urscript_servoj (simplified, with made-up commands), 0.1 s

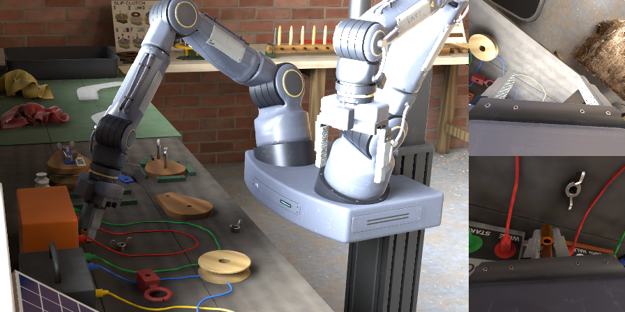R joints -14 60 -3 84 -40 25 29, 603 -57 40, 33 9 -94, -26 97 0, 21. L joints 7 -14 -18 114 -24 72 4, 260 402 286, 0 0 -100, -39 92 0, 110. Torso joints 524. Base. Camera 1042 1470 695, -44 -85 -29, -89 45 3
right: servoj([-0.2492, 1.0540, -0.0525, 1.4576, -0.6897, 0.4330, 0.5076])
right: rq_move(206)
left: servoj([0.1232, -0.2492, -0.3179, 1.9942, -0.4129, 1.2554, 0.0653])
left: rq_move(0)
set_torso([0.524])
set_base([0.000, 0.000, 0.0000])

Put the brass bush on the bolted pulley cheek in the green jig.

right: servoj([-0.2675, 0.9111, -0.0368, 1.5596, -0.6704, 0.4824, 0.4939])
right: rq_move(255)
